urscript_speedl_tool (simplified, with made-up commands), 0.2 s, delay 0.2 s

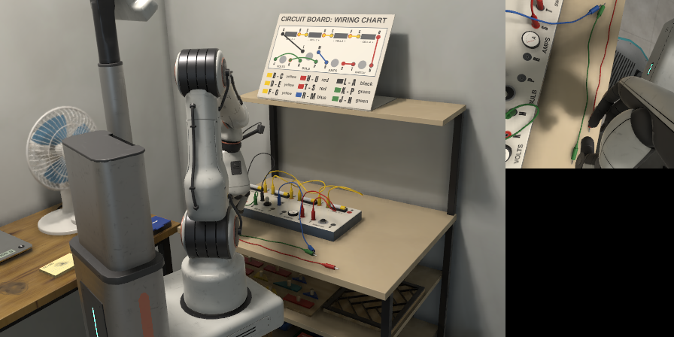R -116 671 1579, -39 77 51, 32 63 -71, 8, tips 24 46 155, 25 88 157, 9 62 105, -14 57 94, -30 56 84. Camera 1519, -2 34 94, 100 5 0

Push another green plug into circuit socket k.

speedl(in_tool([-0.021, 0.012, 0.027, -0.27, -0.23, -0.85]), a=5)
rq_move(240)
set_thumb([0.000, 0.000, 0.000])
set_index([0.000, 0.000, 0.000])
set_middle([0.000, 0.000, 0.000])
set_ring([0.000, 0.000, 0.000])
set_little([0.000, 0.000, 0.000])
